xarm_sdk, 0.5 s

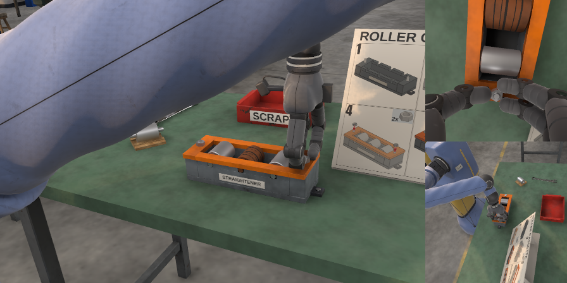R 678 -314 919, 0 0 -100, 95 32 0, 9, tips 0 -18 159, 15 10 160, -15 16 160. Base. Camera 63 -713 1306, 63 65 -42, 69 -72 -8
arm.set_servo_cartesian([678.4, -314.2, 918.8, -179.9, -0.3, 108.8])
arm.set_gripper_position(49)
arm.move_thumb(0.0, -18.2, 158.7)
arm.move_index(15.2, 10.3, 160.1)
arm.move_middle(-15.2, 15.8, 160.3)
base.move(0.0, 0.0, 0.0)

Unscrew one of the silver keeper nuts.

arm.set_servo_cartesian([677.6, -315.6, 919.2, -180.5, -0.1, 162.1])
arm.set_gripper_position(0)
arm.move_thumb(0.0, -12.2, 155.6)
arm.move_index(15.2, 7.3, 157.9)
arm.move_middle(-15.2, 10.4, 158.0)
base.move(0.1, 0.2, 0.0)
